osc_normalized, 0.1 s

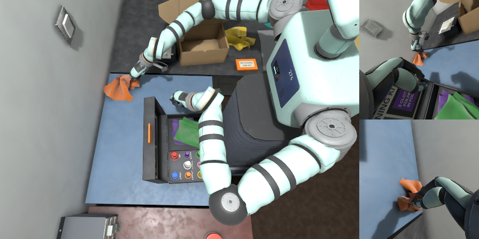R 633 -163 88, 20 -24 -95, 80 59 2, 0, tips 11 33 105, 18 38 104, 4 41 106. L 432 26 181, 7 -5 -100, -82 57 -9, 10, tips 13 -28 104, 18 -51 105, 4 -50 105. Base. Camera 450 379 870, -2 -39 -92, -100 1 2

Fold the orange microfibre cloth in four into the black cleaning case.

[-0.016, 0.003, 0.051, 0.043, 0.036, -0.074, 1.00, 0.000, 0.000, 0.000, 0.000, 0.000, 0.000, 0.000, 0.000, 0.000, 0.000, 0.000, 0.000, 0.000, 0.000, 0.000, 0.74, 0.000, 0.000, 0.000, 0.000, 0.000, 0.000, 0.000, 0.000, 0.000, 0.000, 0.000, 0.000]
